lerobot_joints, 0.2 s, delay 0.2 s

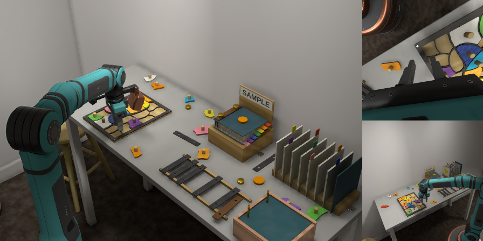R joints -31 -5 115 0 70 49, 511 275 70, 0 1 -100, 31 95 1, 36. Base. Camera -379 -1063 1212, 55 60 -58, 72 -70 -4
{"j1.pos": -31.3, "j2.pos": -5.1, "j3.pos": 114.6, "j4.pos": 0.4, "j5.pos": 70.1, "j6.pos": 49.3, "grip.pos": 33, "forward.pos": 0.0, "left.pos": 0.0, "turn_left.pos": 0.0}

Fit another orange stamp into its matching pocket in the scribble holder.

{"j1.pos": -20.5, "j2.pos": -10.6, "j3.pos": 120.9, "j4.pos": -0.2, "j5.pos": 69.5, "j6.pos": 40.7, "grip.pos": 33, "forward.pos": 0.0, "left.pos": 0.1, "turn_left.pos": 0.0}
